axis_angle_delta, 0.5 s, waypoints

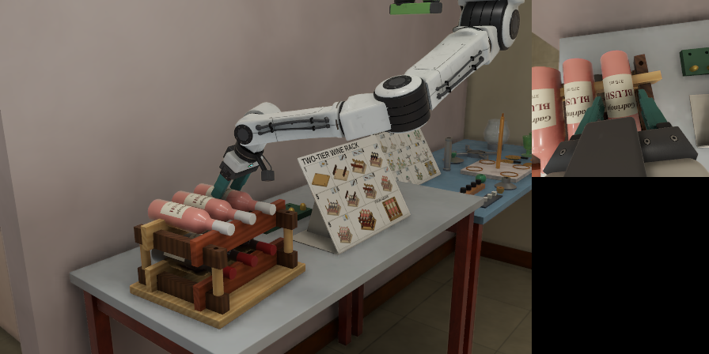R 800 410 212, 54 5 -84, 9 -100 0, 63. Base. Camera -157 1313 619, 65 -71 -27, -74 -67 -3

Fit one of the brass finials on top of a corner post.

position: 1.2 -3.1 7.8; rotation: -0.05 0.58 -0.82 5.2
base: 0.0 0.0 0.0
